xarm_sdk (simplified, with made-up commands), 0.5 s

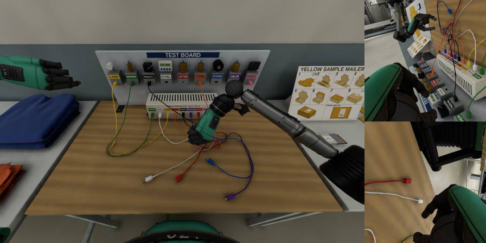R 416 -35 163, 30 64 -71, -95 12 -29, 15, tips 15 26 125, 15 68 126, 7 44 74, -10 40 66, -22 39 59. L 491 358 349, 83 -27 -49, 34 94 6, 12, tips 16 -28 124, 15 -65 126, 6 -43 74, -10 -40 66, -21 -39 59. Base. Head 0 43. Camera 109 0 566, 69 0 -73, 0 -100 0
right.set_servo_cartesian([415.9, -35.2, 162.7, -157.7, 40.2, -82.4])
right.set_gripper_position(132)
right.move_thumb(14.7, 25.7, 124.6)
right.move_index(14.9, 67.7, 125.8)
right.move_middle(6.7, 43.6, 74.1)
right.move_ring(-10.2, 40.1, 65.6)
right.move_little(-21.6, 39.3, 59.3)
left.set_servo_cartesian([491.3, 357.8, 349.4, 172.6, 60.1, 153.6])
left.set_gripper_position(103)
left.move_thumb(15.5, -27.7, 124.0)
left.move_index(15.2, -65.5, 125.6)
left.move_middle(6.5, -43.2, 74.1)
left.move_ring(-9.9, -40.3, 66.2)
left.move_little(-21.0, -39.2, 59.4)
base.move(0.0, 0.0, 0.0)
head.move(0.0, 43.1)

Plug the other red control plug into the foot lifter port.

right.set_servo_cartesian([374.8, -18.6, 138.7, -163.0, 33.2, -65.9])
right.set_gripper_position(131)
right.move_thumb(14.5, 25.7, 124.6)
right.move_index(14.8, 67.9, 125.8)
right.move_middle(6.6, 43.7, 73.7)
right.move_ring(-10.3, 40.0, 66.2)
right.move_little(-21.3, 39.3, 59.4)
left.set_servo_cartesian([491.4, 358.0, 349.4, 172.6, 60.1, 153.7])
left.set_gripper_position(104)
left.move_thumb(15.9, -27.2, 124.0)
left.move_index(15.9, -65.5, 125.6)
left.move_middle(6.5, -43.3, 74.3)
left.move_ring(-10.0, -40.9, 65.6)
left.move_little(-21.6, -38.9, 59.8)
